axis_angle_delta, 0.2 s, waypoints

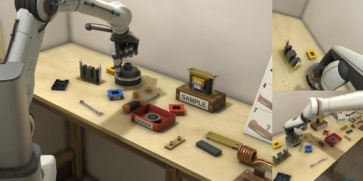R 639 -339 86, 1 1 -100, 97 -23 1, 8, tips 21 46 176, 22 87 178, 10 62 90, -14 59 81, -31 59 73. Base. Camera -1066 -263 799, 90 -8 -43, -8 -100 1

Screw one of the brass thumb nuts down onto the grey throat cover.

position: 0.1 0.1 0.1; rotation: -0.18 -0.01 -0.98 2.9; gripper: 0.0; thumb: 0.2 1.1 -0.3; index: 0.2 -1.2 -0.3; middle: 0.0 0.1 -0.1; ring: 0.0 0.2 -0.1; little: 0.1 0.0 0.0
base: 0.0 0.0 0.0
